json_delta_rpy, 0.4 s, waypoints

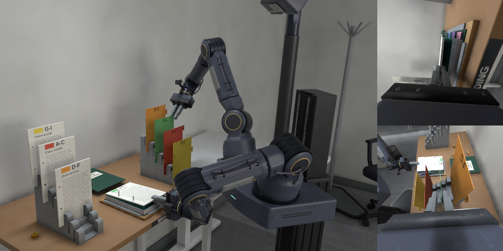R 251 -523 298, 55 44 -71, 62 -78 -1, 14. L 419 -158 53, 63 -78 -6, -3 5 -100, 3. Base. Camera 718 1175 746, -29 -92 -27, -95 29 4

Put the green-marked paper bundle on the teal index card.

{"right": {"position": {"x": -0.6, "y": 0.5, "z": 0.0}, "rotation": {"roll": -0.1, "pitch": 0.1, "yaw": -0.1}, "grip": 0.00}, "left": {"position": {"x": 0.4, "y": 0.1, "z": 0.0}, "rotation": {"roll": -0.4, "pitch": -0.1, "yaw": 0.5}, "grip": 0.17}, "base": {"forward": 0.1, "left": 0.0, "turn_left": 0.0}}
